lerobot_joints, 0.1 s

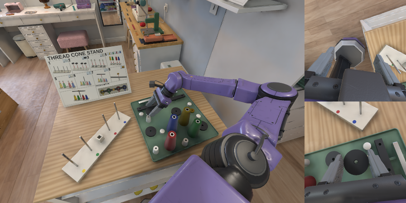R joints 105 96 62 114 98 63 -75, 445 -344 91, 27 55 -79, 90 -44 0, 56. L joints 136 67 55 119 74 109 -134, 427 278 228, 0 0 -100, 56 -83 0, 94. Torso joints 686. Base. Camera 109 -53 641, 50 -45 -74, -67 -74 0
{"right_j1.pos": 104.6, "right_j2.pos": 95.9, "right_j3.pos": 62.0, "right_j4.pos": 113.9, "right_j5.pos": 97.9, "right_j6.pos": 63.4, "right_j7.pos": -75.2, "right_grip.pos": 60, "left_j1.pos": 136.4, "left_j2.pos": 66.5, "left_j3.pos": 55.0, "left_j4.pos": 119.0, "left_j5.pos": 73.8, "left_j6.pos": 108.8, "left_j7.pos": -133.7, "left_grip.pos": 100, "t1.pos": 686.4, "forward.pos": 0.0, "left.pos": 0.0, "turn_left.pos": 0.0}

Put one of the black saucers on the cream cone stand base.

{"right_j1.pos": 106.9, "right_j2.pos": 92.5, "right_j3.pos": 64.3, "right_j4.pos": 119.7, "right_j5.pos": 89.2, "right_j6.pos": 56.9, "right_j7.pos": -47.5, "right_grip.pos": 49, "left_j1.pos": 136.5, "left_j2.pos": 66.6, "left_j3.pos": 55.0, "left_j4.pos": 119.0, "left_j5.pos": 73.8, "left_j6.pos": 108.8, "left_j7.pos": -133.7, "left_grip.pos": 100, "t1.pos": 686.4, "forward.pos": 0.1, "left.pos": 0.0, "turn_left.pos": 0.0}
